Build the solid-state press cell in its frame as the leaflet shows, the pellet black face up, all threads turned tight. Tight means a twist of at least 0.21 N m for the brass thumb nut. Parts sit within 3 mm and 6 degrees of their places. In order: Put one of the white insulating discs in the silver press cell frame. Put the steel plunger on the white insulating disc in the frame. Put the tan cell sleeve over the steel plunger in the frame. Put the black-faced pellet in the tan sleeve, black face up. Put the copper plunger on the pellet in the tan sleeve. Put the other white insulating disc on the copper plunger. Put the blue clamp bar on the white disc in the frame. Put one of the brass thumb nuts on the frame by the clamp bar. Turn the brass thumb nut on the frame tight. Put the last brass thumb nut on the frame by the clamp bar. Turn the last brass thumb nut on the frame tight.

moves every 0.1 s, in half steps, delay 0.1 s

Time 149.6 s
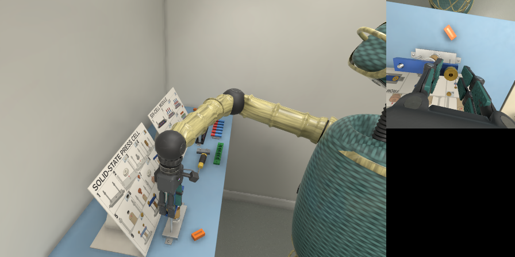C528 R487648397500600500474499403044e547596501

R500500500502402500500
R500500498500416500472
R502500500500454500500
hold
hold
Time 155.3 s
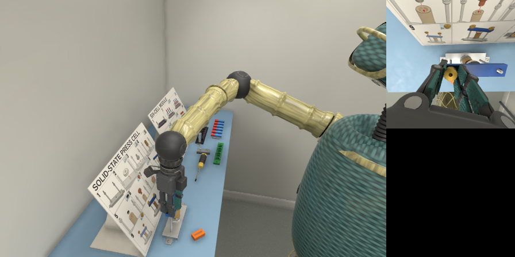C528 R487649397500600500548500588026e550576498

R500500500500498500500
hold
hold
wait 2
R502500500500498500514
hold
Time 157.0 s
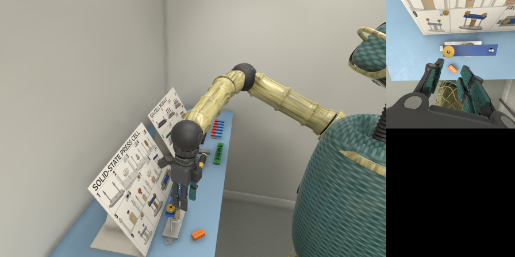C528 R501639396499600500548500588040e555568502

R548496496
R522498497
hold
hold
hold
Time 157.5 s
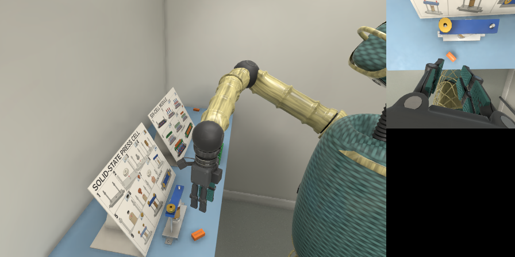C528 R512638395499600500548500588040e558566505

hold
B501500498
B503500491
B508500479
R501500504 B512500467
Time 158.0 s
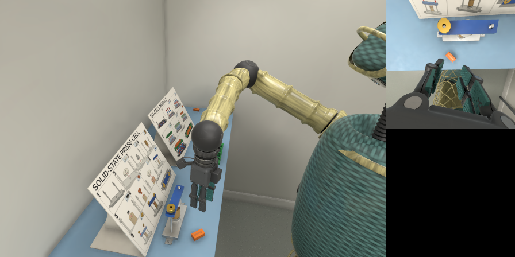C528 R512638396500600501549500587040e558566506

B516499455
B520499445
B524499437
R500500502 B526498431
B527498425
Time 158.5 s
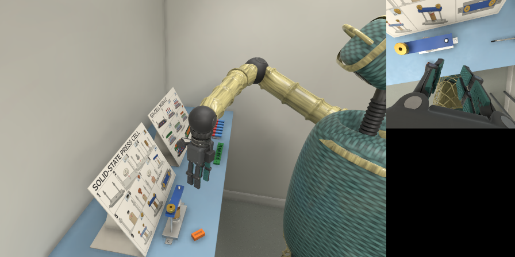C528 R510638425500600501564500577040e574566525

B528498424
B529498424
B528498425
B526498430
B525498436
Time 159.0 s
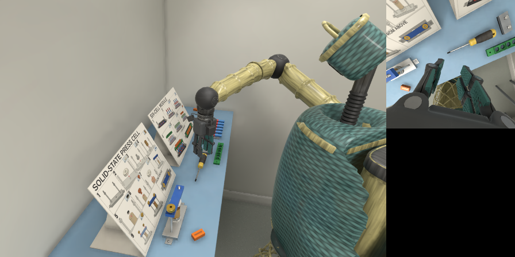C528 R516639471500600500583500556040e607567548

B522499444
B518499453
B514499463
R499498496 B509499475
B505499488
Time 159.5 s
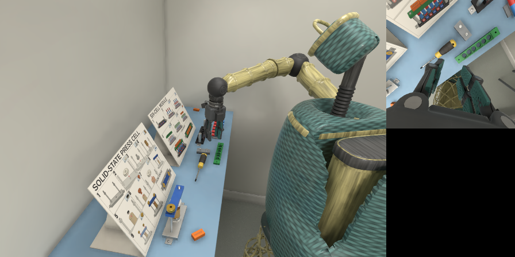C528 R529639501500600500592500538040e634567559

R496500497 B505499499
B514500510
B527500520
B539500527
B548501534
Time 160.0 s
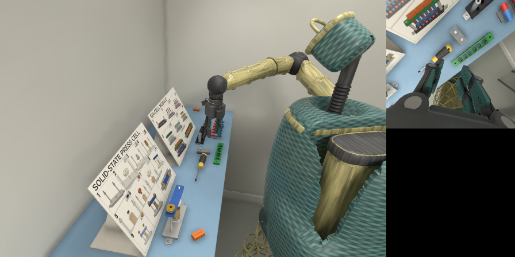C528 R527638507500600501592500539040e631566566

R498500498 B555502540
R498500496 B558502541
B558502539
B554502536
B547501531
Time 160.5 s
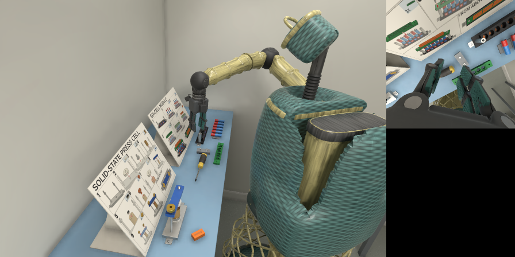C528 R508639523500600500586500551040e603566595

B537501524
R502498498 B525500517
R504498498 B511500507
hold
hold
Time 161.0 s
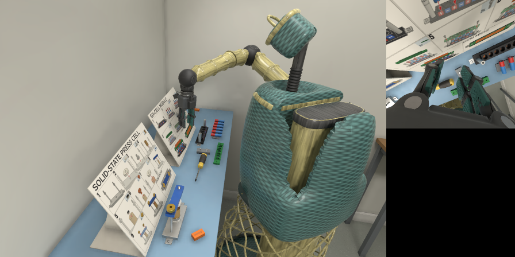C528 R496639531500600500582500558040e585566609

hold
hold
R501502522500496500500 B500500500
R504502548500488500500
R510502581500478500500
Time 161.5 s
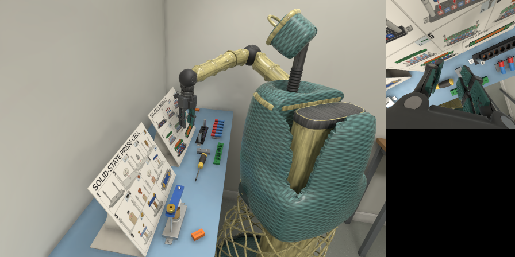C528 R496639532500600501581500559040e586567610

R515500605500470500500
R521496616500462500500e577534547
R523496620500456500500e578538544
R524498622502450500500e575530537
R521500620502448500500e569530532
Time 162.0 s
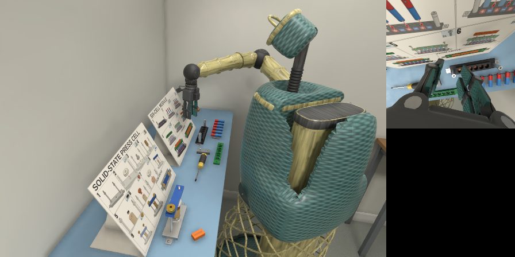C528 R501638559500600500559501581040e604575621

R519500619502446500500e562532526
R515502619502442500500e555530521
R509502620502440500500e549528518
R503502619502440500500e534528514
R495506618502440500500
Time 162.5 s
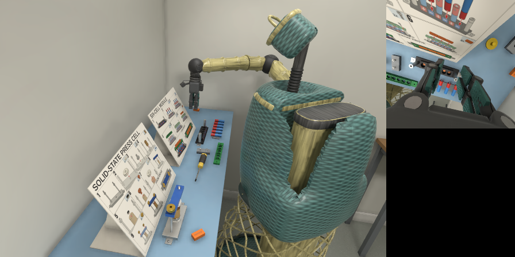C528 R506639593500600499510501600040e621583628

R485510617502440500500
R476516614502440500500
R468522613502440500500
R460526612502440502500e467532498
R455530609502442502500e459534495
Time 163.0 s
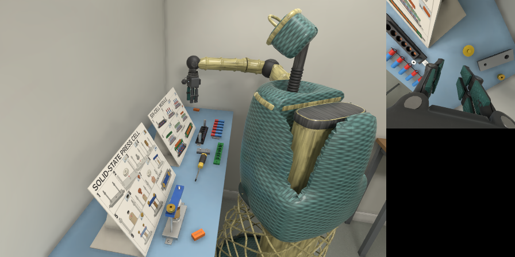C528 R502643625500600499454501589040e621590630

R453536605504444501500
R453538605504446501500
R451542603504448499500
R451544603504452501500
R454548597502458502500
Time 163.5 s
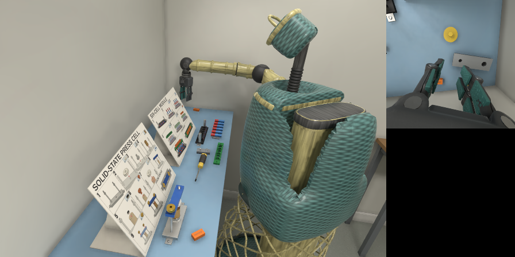C528 R490653655501600499416501554040e607598627

R461548588502466502500
R470542564504476501500
R479532541504484501500
R487518522
R493510509
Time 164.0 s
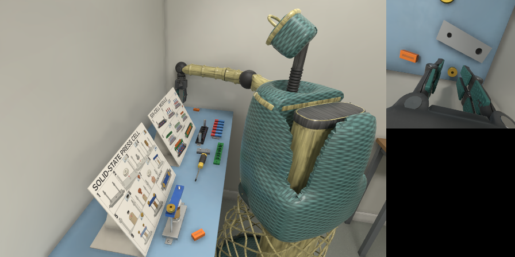C528 R482665676500600499404501528040e588606620

R496504502
hold
hold
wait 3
R498500498
hold
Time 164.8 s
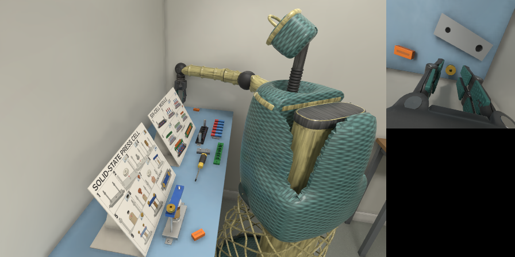C528 R481666677500600500404500527040e587606619

R498498498
hold
hold
R498516498
R496534499
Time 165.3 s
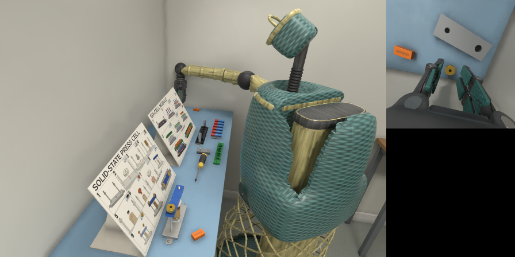C528 R481666677500600500404500527040e586606619

R496546499
R496546499
R498538498
R500526500
R500516502
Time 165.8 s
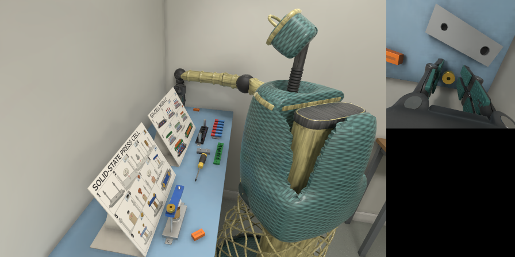C528 R480677676500600500404500527040e585612618

R500510500
R500506498
R500508498
hold
hold
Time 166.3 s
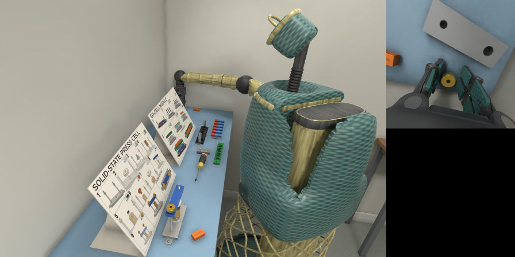C528 R480679677500600500404500527040e584613618

R500502498
R502498498500500500481
hold
hold
hold
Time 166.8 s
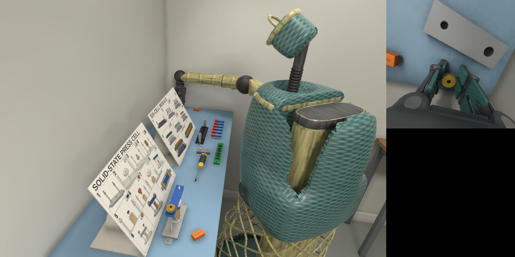C528 R480679676500600500404500527029e585613618

R500494498
R499474496
R503450492500500500490
R511426476
R519412459
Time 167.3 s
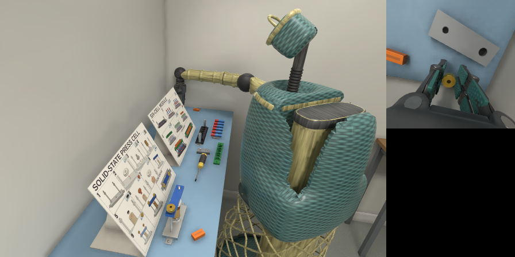C528 R481672675500600500404500527028e586610619

R525400446e557450523
R530394438e559454523
R534392433e559450519
R538392433e556440513
R542398432e554446509
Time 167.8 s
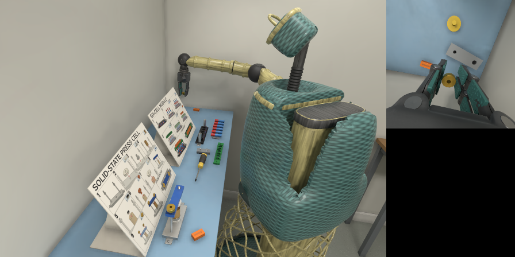C528 R488644659500600501404499527028e602596625

R544396434
R544396434
R544398434
R541400438
R535408445e535428488
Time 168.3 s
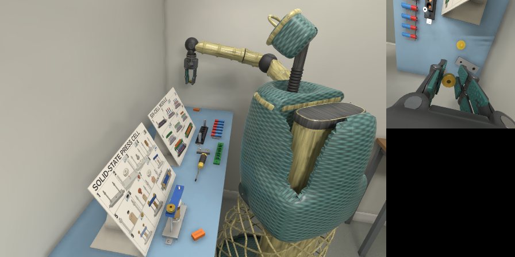C528 R500616642500600501404499527028e616581627

R525430457e528436486
R516450470e517458490
R508476487e503482496
R502494498
hold
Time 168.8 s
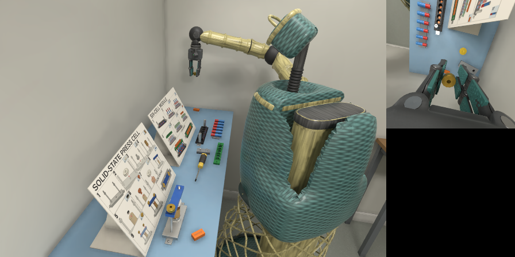C528 R505603633500600500404500527028e623568624

hold
B500500501
B500500510
B500500525
R496500497 B500500541
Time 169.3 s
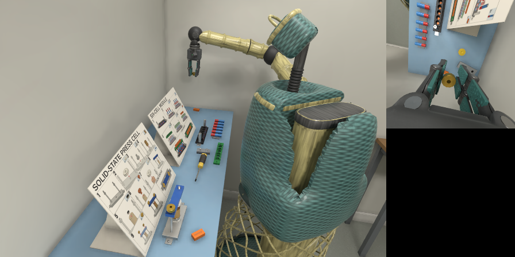C528 R502602632500600500403500525028e621568625

R493500495502498500500 B500500554
B500500562
R498498498 B500500565
B500500563
B500500555
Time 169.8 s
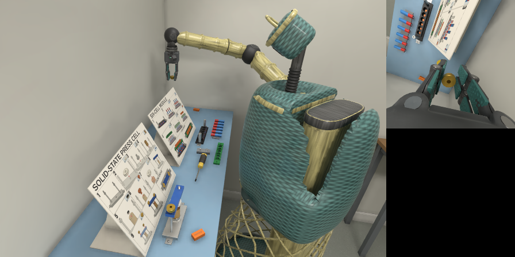C528 R468603605500600500400500503028e588568625

B500500543
B500500528
R504498503 B499500512
B496500509
R504498501 B489500519
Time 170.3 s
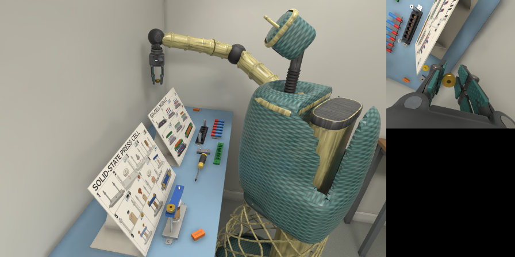C528 R453603588500600501400500492028e566568621

B481499533
R497498490 B474499545
B468498555
R501498496 B463498563
B460498569
